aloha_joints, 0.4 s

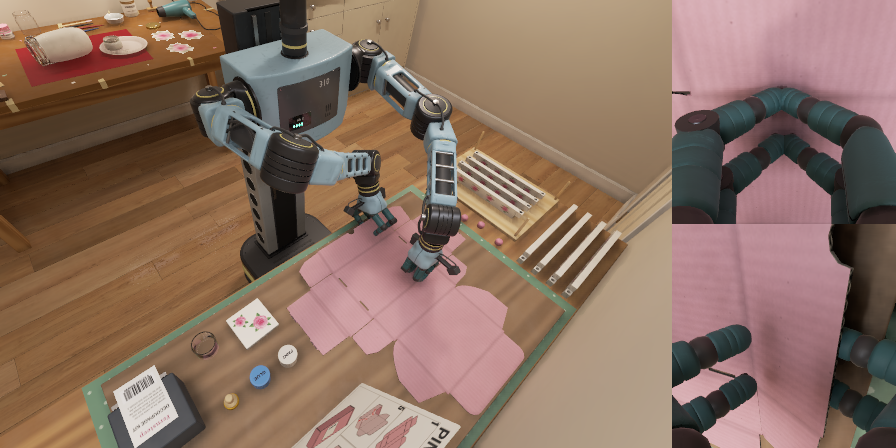R joints 100 3 -120 111 -113 67 116, 386 32 21, 38 -1 -93, -93 1 -38, 36, tips 19 -26 111, 19 26 111, -19 26 111, -19 -26 111. L joints 83 3 -100 51 -89 78 -42, 561 17 25, 1 0 -100, -2 -100 0, 0, tips 19 3 129, 19 -6 129, -19 -4 129, -19 5 129. Torso joints 616. Base. Camera 741 -487 782, -45 45 -77, 65 76 6
[1.452, 0.046, -1.739, 0.886, -1.559, 1.358, -0.740, 0.00, 0.019, 0.003, 0.129, 0.019, -0.006, 0.129, -0.019, -0.004, 0.129, -0.019, 0.005, 0.129, 1.749, 0.055, -2.088, 1.929, -1.975, 1.178, 2.027, 0.32, 0.019, -0.026, 0.111, 0.019, 0.026, 0.111, -0.019, 0.026, 0.111, -0.019, -0.026, 0.111, 0.616, 0.000, 0.000, 0.000]

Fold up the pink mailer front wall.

[1.426, 0.031, -1.746, 0.852, -1.560, 1.342, -0.757, 0.00, 0.019, -0.023, 0.112, 0.019, 0.032, 0.099, -0.019, 0.032, 0.099, -0.019, -0.031, 0.100, 1.835, 0.072, -2.070, 1.929, -2.027, 1.216, 2.024, 0.07, 0.019, -0.012, 0.102, 0.019, 0.006, 0.098, -0.019, 0.006, 0.098, -0.019, -0.006, 0.098, 0.616, 0.000, 0.000, 0.000]
